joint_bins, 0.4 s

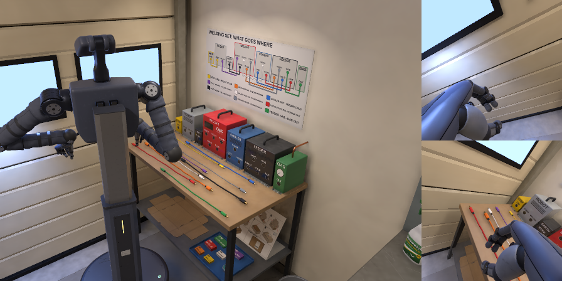R joints -31 14 -17 140 -25 -73 56, 330 -200 985, 16 11 -98, 86 -50 9, 23, tips 15 28 124, 24 66 125, 6 66 125, -10 40 66, -21 39 60. L joints 17 57 -84 143 -20 -98 116, 289 199 987, 16 -11 -98, -86 -50 -9, 23, tips 15 -28 124, 24 -66 125, 6 -66 125, -10 -40 66, -21 -39 60. Torso joints 883. Base. Camera -1575 153 1938, 82 -36 -44, -39 -92 3

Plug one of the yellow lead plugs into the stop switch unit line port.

127 128 128 129 127 128 128 61 128 128 128 128 128 128 128 128 128 128 128 128 128 128 128 127 128 127 129 126 127 128 61 128 128 128 128 128 128 128 128 128 128 128 128 128 128 128 128 219 135 160
